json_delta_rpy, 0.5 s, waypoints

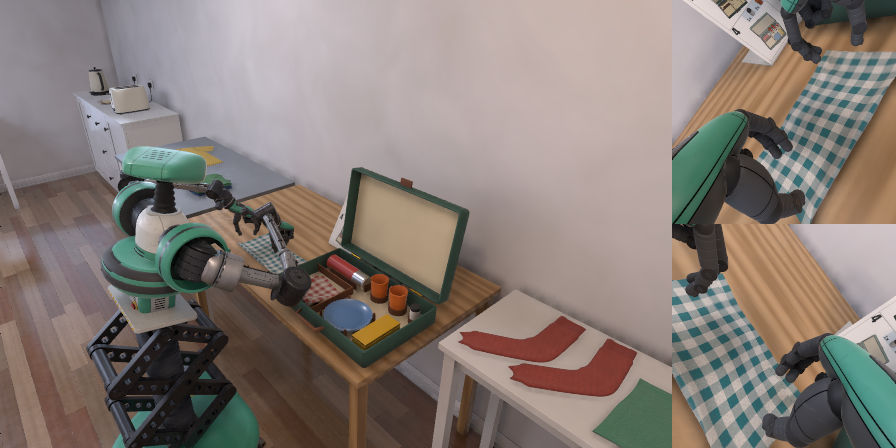R 490 27 79, -1 1 -100, 90 44 -1, 44, tips 15 17 125, 24 76 125, 6 77 126, -10 40 66, -22 39 60. L 451 208 79, 1 0 -100, -87 50 -1, 44, tips 15 -17 124, 24 -76 125, 6 -76 125, -10 -40 66, -21 -39 60. Base. Camera -299 -1292 973, 56 69 -47, 77 -63 -1

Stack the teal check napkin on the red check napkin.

{"right": {"position": {"x": 53.2, "y": 59.8, "z": 17.7}, "rotation": {"roll": 1.1, "pitch": 0.0, "yaw": 34.2}, "thumb": {"thumb_x": 0.1, "thumb_y": -0.1, "thumb_z": 0.0}, "index": {"index_x": 0.0, "index_y": 0.1, "index_z": 0.0}, "middle": {"middle_x": 0.0, "middle_y": 0.1, "middle_z": 0.0}, "ring": {"ring_x": -0.1, "ring_y": 0.0, "ring_z": 0.1}, "little": {"little_x": 0.6, "little_y": 0.1, "little_z": -0.6}}, "left": {"position": {"x": -1.8, "y": -51.3, "z": 17.4}, "rotation": {"roll": 1.2, "pitch": -1.0, "yaw": -34.3}, "thumb": {"thumb_x": 0.1, "thumb_y": 0.1, "thumb_z": 0.0}, "index": {"index_x": 0.0, "index_y": -0.1, "index_z": 0.0}, "middle": {"middle_x": 0.0, "middle_y": -0.1, "middle_z": 0.0}, "ring": {"ring_x": 0.0, "ring_y": 0.0, "ring_z": 0.2}, "little": {"little_x": 0.7, "little_y": -0.4, "little_z": -0.6}}, "base": {"forward": 0.0, "left": -0.1, "turn_left": 0.0}}
